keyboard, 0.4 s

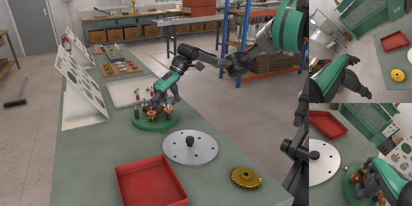R 21 393 725, 0 100 0, -90 0 -43, 29, tips 16 16 107, 16 78 107, 6 43 74, -10 40 66, -21 39 59. L 279 205 339, 0 100 0, 77 0 63, 96, tips 15 12 123, 21 -106 124, 4 -106 125, -13 -107 122, -28 -104 102. Camera 468, -3 46 89, 100 6 0

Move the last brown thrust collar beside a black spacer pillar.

R> a43 r22 s4 q13 x1
